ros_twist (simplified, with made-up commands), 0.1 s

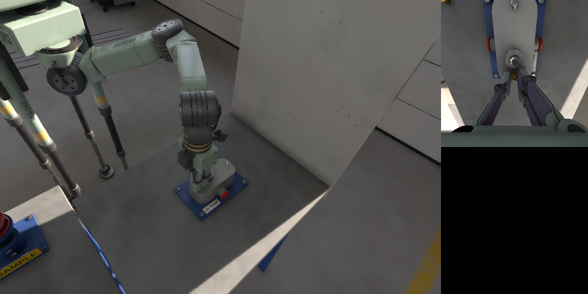R 779 -51 928, 0 0 -100, 97 -25 0, 12. Base. Camera 1012 -368 1501, -32 59 -74, 83 55 7

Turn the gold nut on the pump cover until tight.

twist: {linear: {x: -0.004, y: 0.008, z: -0.001}, angular: {x: 0.00, y: 0.00, z: -1.84}}
gripper: {position: 0.000}
cmd_vel: {linear: {x: 0.000, y: 0.000}, angular: {z: 0.00}}
